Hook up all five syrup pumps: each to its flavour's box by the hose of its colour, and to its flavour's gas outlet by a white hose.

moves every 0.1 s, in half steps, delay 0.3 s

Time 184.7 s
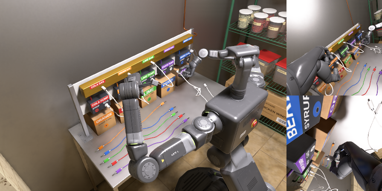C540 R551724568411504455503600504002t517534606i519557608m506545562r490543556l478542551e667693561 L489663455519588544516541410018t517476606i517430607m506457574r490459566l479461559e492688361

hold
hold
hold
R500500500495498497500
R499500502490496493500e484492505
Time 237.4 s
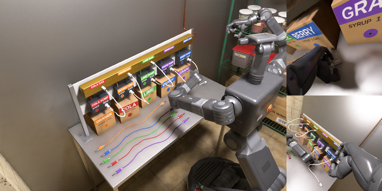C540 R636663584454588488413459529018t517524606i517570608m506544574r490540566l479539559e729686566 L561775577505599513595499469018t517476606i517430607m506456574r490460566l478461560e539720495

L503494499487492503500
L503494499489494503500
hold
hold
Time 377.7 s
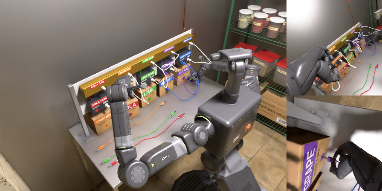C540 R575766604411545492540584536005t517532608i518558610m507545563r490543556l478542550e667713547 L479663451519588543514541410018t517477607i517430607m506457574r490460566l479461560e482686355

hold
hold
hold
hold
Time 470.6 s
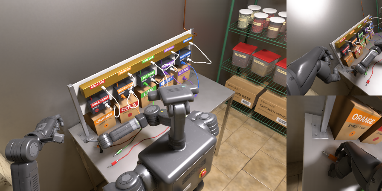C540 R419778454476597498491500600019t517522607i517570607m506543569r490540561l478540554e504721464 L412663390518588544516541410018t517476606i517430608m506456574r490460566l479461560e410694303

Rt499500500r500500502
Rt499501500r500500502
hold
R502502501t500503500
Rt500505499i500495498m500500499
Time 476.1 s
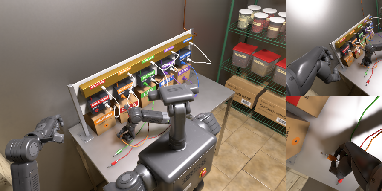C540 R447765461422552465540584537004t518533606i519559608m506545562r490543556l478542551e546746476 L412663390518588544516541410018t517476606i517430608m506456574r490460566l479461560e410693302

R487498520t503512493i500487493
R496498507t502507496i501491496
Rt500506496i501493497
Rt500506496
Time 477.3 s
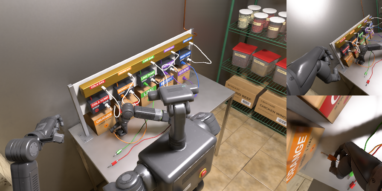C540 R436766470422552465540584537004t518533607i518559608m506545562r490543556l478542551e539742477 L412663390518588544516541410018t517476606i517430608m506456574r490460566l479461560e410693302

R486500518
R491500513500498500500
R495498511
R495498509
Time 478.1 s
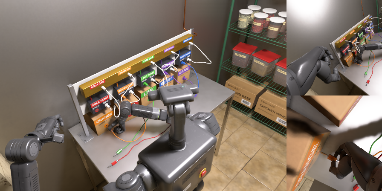C540 R432767475422552464539584537004t518533607i518559608m506545562r490543556l478542551e535740477 L412663390518588544516541410018t517476606i517430608m506456574r490460566l479461560e410693302

R497498505
hold
R502498501
hold
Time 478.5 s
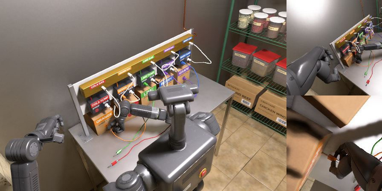C540 R431767477422551464539584537004t518533607i518559608m506545562r490543556l478542551e534739477 L412663390518588544516541410018t517476606i517430608m506456574r490460566l479461560e410693302

R502498501
hold
R499498502t500509495i502488494m500500501l501500501
R495496504t501512493i503486492
R491494509
R490494511
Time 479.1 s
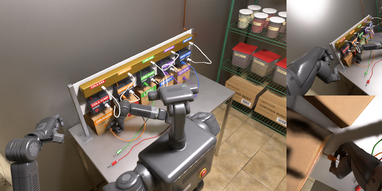C540 R430767477422552464539584537004t518533607i518559608m506545562r490543556l478542551e534739477 L412663390518588544516541410018t517476606i517430608m506456574r490460566l479461560e410693302

R491494513t501515491i503484491
R489494517t502517490i504482489
R486494518t503520488i505479487
R486492515t503522486i505477484
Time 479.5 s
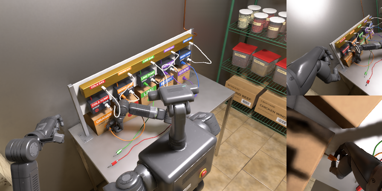C540 R429766478423552464539584537004t517533606i518558607m506545563r490543556l478542551e532738477 L412663390518588544516541410018t517476606i517430608m506456574r490460566l479461560e410693302

R485492520t504524484i506475482
R484492523t504525483i506474480l500500499
R484492523i506474481
R485492521t505524484
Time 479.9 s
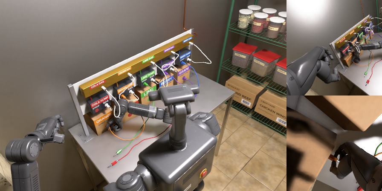C540 R428766480423552463539584537003t517534606i518559608m506545563r490543556l478542551e530737477 L413663390518588544516541410018t517476606i517430608m506456574r490460566l479461560e410693302

hold
hold
hold
R497492505
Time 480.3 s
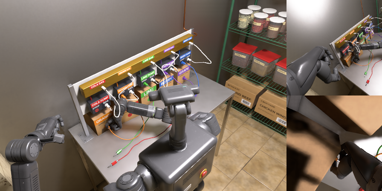C540 R426766482423552464539584537002t516535605i518559608m506545563r490543556l478542550e529736476 L412663390518588544516541410018t517476606i517430608m506456574r490460566l479461560e410694302

R502494501
R504496500
R505496498
R505496498
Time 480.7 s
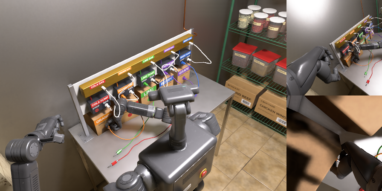C540 R426766482422552464539584537002t517535605i518559608m506545563r490543556l478542550e529736476 L412663390518588544516541410018t517476606i517430608m506456574r490460566l479461560e410693302

R505496498
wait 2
R503498499t501513493i503485492
Rt499500500i500499500
R502498501t500499500i500501500
R503498499t500499499
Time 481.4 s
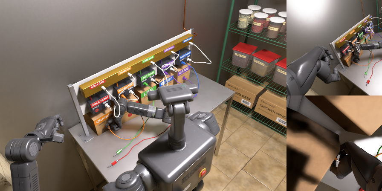C540 R426766481422552464539584537002t518535605i518559608m506545563r490543556l478542550e530736477 L412663390518588543516541410018t517476606i517430608m506456574r490460566l479461560e410693302

R507496499t500498499i500501499
R514494498t500497499i500501499
R525488499t499491501i499508499m500499504r500500503l500498503
R533486497i499510499m500498507r500499504l500499503e528502515
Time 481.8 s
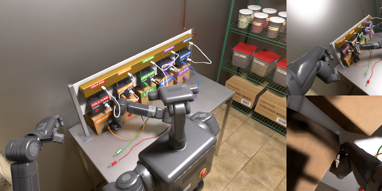C540 R426766481422551464539584537006t517533606i518562609m506545563r490543556l478542550e530736477 L412663390518588544516541410018t517476606i517430608m506456574r490460566l479461560e410693302

R539486491i499507500m500498507r500498507l501498506
R540486487i500502500m500500506l500499503
R541486478i500499500m500501504r499500504
R540488471m500501503r500500502l500500502
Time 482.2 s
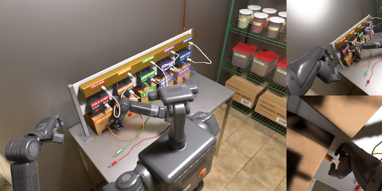C540 R430764481422551464538584537016t517525606i517569608m506544567r490542558l478541553e534737478 L412663390518588544516541410018t517476606i517430608m506456574r490460566l479461560e410694302

R545488460r500500502
R546484454500498500500
R544482453506488501500r500499501l501500502
R538482457514478503500
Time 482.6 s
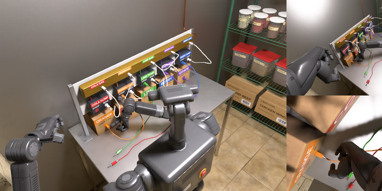C540 R440762476422552464539584537019t517523607i517570608m506544574r490541564l478540557e541739480 L412663390518588544516541410018t517476606i517430608m506456574r490460566l479461560e410694302

R532486460519472503500r500500501
R525486464521470502500e516488513
R522486466521468502500
R518486469522468505500
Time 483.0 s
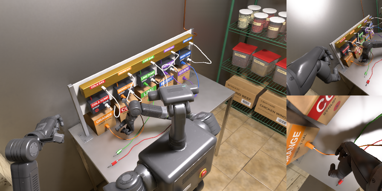C540 R448759466425553460533582547019t517523607i517570608m506544574r490540566l479540559e547741480 L412663390518588544516541410018t517476606i517430608m506456574r490460566l479461560e410694302

R516488472522468505500
R513488475523468503500
R512490477523468503500
R509492478521468502500
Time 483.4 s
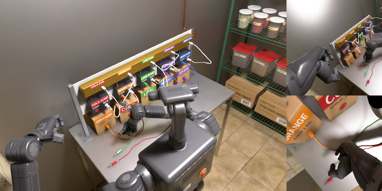C540 R453756459434559453519573565019t517523607i517570608m506544574r490540566l479540559e550739483 L412663390518588544516541410018t517476606i517430608m506456574r490460566l479461560e410693302

R508494480521468502500
R507492481522468505500
R507494481522468505500
R505494482523468503500
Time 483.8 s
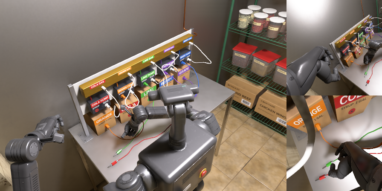C540 R455755453444566449500561579019t517523607i517570608m506544574r490540566l479540559e550737484 L412663390518588544516541410018t517476606i517430608m506456574r490460566l479461560e410694302

R504496484523468503500e495480511
R501496485521468502500
R501498485521468502500
R501498485521468502500
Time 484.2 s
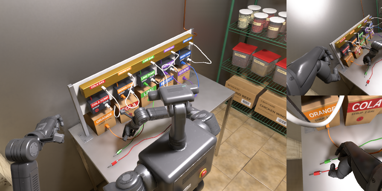C540 R456754449454573449480547586019t517523607i517570608m506544574r490540566l479540559e550735486 L412663390518588544516541410018t517476606i517430608m506456574r490460566l479461560e410694302

R500498487521468502500
R499498488521468502500
R499502488522466500500
R497502489522468500500
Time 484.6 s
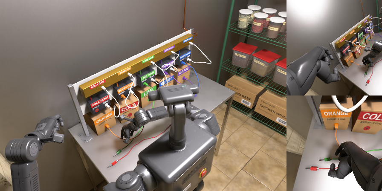C540 R457754446465581452459533585019t517523607i517570608m506544574r490540566l479540559e549731487 L412663390518588544516541410018t517476606i517430608m506456574r490460566l479461560e410694302

R497504489522468500500
R496506491521468502500
R496508491521468502500e493482505
R495510493520468501500
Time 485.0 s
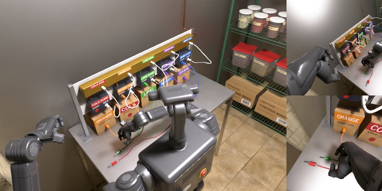C540 R456755444476588459439519577019t517523607i517570608m506544574r490540566l479540559e547728489 L412663390518588544516541410018t517476606i517430608m506456574r490460566l479461560e410694302

R494512495520468501500
R494516495520470501500
R494518495520474501500
R493522496517476502500
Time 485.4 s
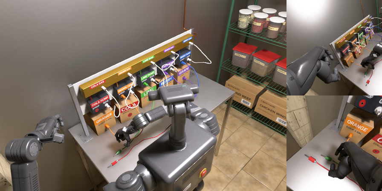C540 R455758442484593468422508563019t517523607i517570608m506544574r490540566l479540559e546725489 L412663390518588544516541410018t517476606i517430608m506456574r490460566l479461560e410693302

R494530499509486500500
R497534501
R499522502500500500500
R502508501
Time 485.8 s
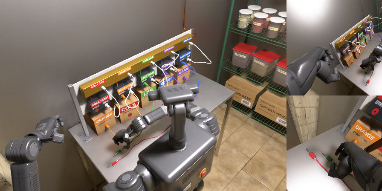C540 R454762442488597478412500548019t517523607i517570608m506544574r490540566l479540559e544724489 L412663390518588544516541410018t517476606i517430608m506456574r490460566l479461560e410693302

hold
hold
R495508506500504500500
R489518512500508500500
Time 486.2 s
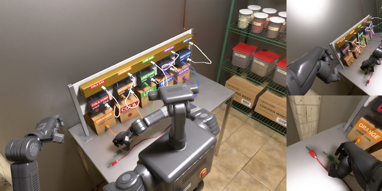C540 R453767442489597478412500547019t517523607i517570608m506544574r490540566l479540559e544727488 L412663390518588544516541410018t517476606i517430608m506456574r490460566l479461560e410693302

R486524513500512500500
R489528508502514501500
R491534504502512501500e490518488
R495536502500508500500e494516490
R497530501e497514492
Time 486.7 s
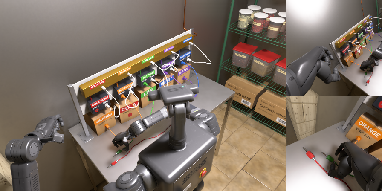C540 R452769443488597479414500550019t517523607i517570608m506544574r490540566l479540559e544729487 L412663390518588544516541410018t517476606i517430608m506456574r490460566l479461560e410693302

R498522499e499512493
R500510500e500506496
Re501502498
hold
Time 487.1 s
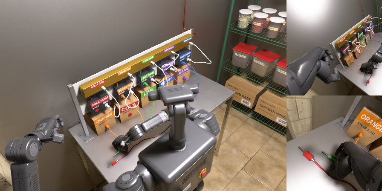C540 R449777444487597480418500557019t517523607i517570608m506544574r490540566l479540559e542732485 L412663390518588544516541410018t517476606i517430608m506456574r490460566l479461560e410694302

Rt501500500
hold
Rt501505500i501495500
hold
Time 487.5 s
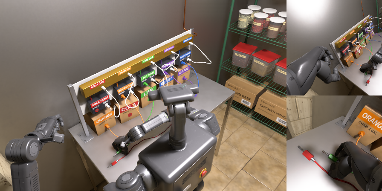C540 R449778444487597480417500557018t517524606i517570608m506544574r490540566l479540559e542733485 L412663390518588544516541410018t517476606i517430608m506456574r490460566l479461560e410693302

Ri501495500
Ri500495500
Ri500495500
Rt500503500i500495500
Rt500504500i501495500
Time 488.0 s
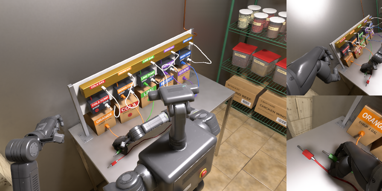C540 R449778444487597480417500556012t517527606i518565608m506544574r490540566l479540559e542733485 L412663390518588544516541410018t517476606i517430608m506456574r490460566l479461560e410693302

Rt500504500i501495500
Rt500504500i500497500
Rt501505498i501495497m500500499r500500499l500500499
Rt501512495i502489494m500500497r500500497l500500497
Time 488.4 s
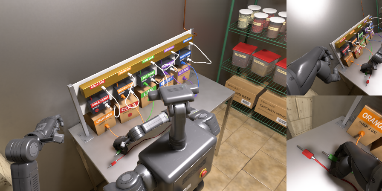C540 R449778444487597480417500557007t518530607i518559608m506544574r490540566l479540559e542733485 L412663390518588544516541410018t517476606i517430608m506456574r490460566l479461560e410693302

Rt501516492i503484491
Rt501514493i502486492m500500497r500500497
Rt501508496i502491495m500500497r500500497l501501498
Rt501506497i500492496m500500497r500500497l501501498
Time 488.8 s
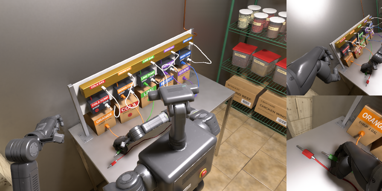C540 R449778444487597480418500557004t518532606i519558608m506544572r490540564l479540557e543733485 L412663390518588544516541410018t517476606i517430608m506456574r490460566l479461560e410693302

Ri498493496m500500497r500500497l500501498
Rt501506497i499491495m500500497r500500497l500500498
Rt501508496i501489494m500500497l500500498
Rt501509495i502488493m500500497r500501497l500501498
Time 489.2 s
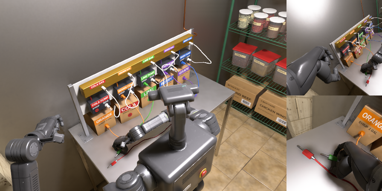C540 R449778444486597480417500557003t517533606i520558608m507544568r490540561l479541555e543733485 L412663390518588544516541410018t517476606i517430608m506456574r490460566l479461560e410693302

Rt501511494i503486492m500500497l500501498
Rt501512493i503485491m500501498
Rt500508496i502489495r499501499
Rt500509496i502488494m500501499
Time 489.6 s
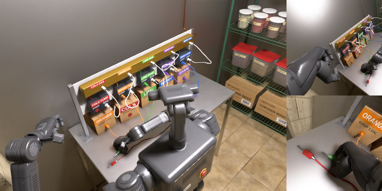C540 R449778444486597480417500556003t517533606i518558608m507544565r490540558l479541553e543733485 L412663390518588544516541410018t517476606i517430608m506456574r490460566l479461560e410693302

Rt501511495i502487493r499502499
Rt501512493i503485491
R503498499t501514492i503484490
R512486490
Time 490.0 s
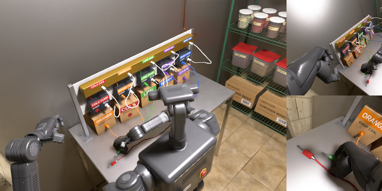C540 R449778444486597480418500557003t517533606i518558608m507545563r490542556l478542551e543733485 L412663390518588544516541410018t517476606i517430608m506456574r490460566l479461560e410693302

R523470482t502511494i502486492
R531454480t501506497i500490495l500500499
R536446483t502504498i501491496
R539442489498502499500t501504498e508478515
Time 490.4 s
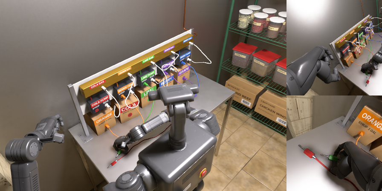C540 R450778443487597480418500557003t515534605i520558608m507545562r490543556l478542551e543733485 L412663390518588544516541410018t517476606i517430608m506456574r490460566l479461560e410693302

R541442494496506500500t501505497i502490494e510474516
R545442501492514498500t501507496i502488493
R546442506487520495500t501509495i503487492
R545444509483524494500t501510495i503485491
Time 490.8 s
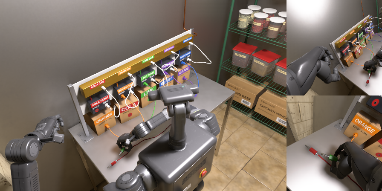C540 R458766439486597480418500558003t516534606i518559609m507545562r489543556l478542550e545730487 L412663390518588544516541410018t517476606i517430608m506456574r490460566l479461560e410693302

R545446514483528494500t501511494
R545452518483530494500t503513493
R547454522481532493500i500485490
R546458524479532493500
